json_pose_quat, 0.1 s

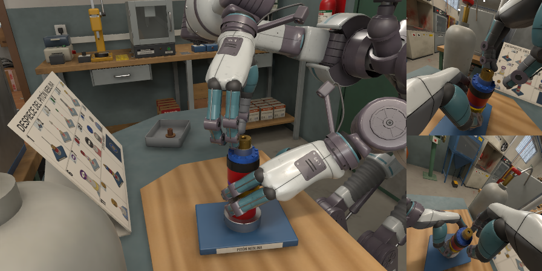R 713 134 211, -1 0 -100, 80 59 -1, 32, tips 21 32 153, 33 86 155, 9 83 154. L 706 162 98, 27 -67 -69, -93 -37 0, 49, tips 21 -23 153, 34 -91 155, 10 -93 154. Camera 959 557 427, -37 -83 -41, -91 42 -4
{"right": {"position": [0.713, 0.134, 0.211], "rotation": [0.002, -0.451, -0.893, 0.003], "gripper": 0.032, "thumb": [0.021, 0.032, 0.153], "index": [0.033, 0.086, 0.155], "middle": [0.009, 0.083, 0.154]}, "left": {"position": [0.706, 0.162, 0.098], "rotation": [0.221, 0.759, -0.517, 0.328], "gripper": 0.049, "thumb": [0.021, -0.023, 0.153], "index": [0.034, -0.091, 0.155], "middle": [0.010, -0.093, 0.154]}}

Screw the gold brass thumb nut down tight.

{"right": {"position": [0.709, 0.154, 0.211], "rotation": [0.002, -0.435, -0.900, 0.003], "gripper": 0.031, "thumb": [0.022, 0.032, 0.153], "index": [0.033, 0.082, 0.154], "middle": [0.009, 0.084, 0.154]}, "left": {"position": [0.706, 0.162, 0.096], "rotation": [0.223, 0.759, -0.515, 0.329], "gripper": 0.034, "thumb": [0.025, -0.052, 0.146], "index": [0.032, -0.075, 0.151], "middle": [0.009, -0.079, 0.151]}}
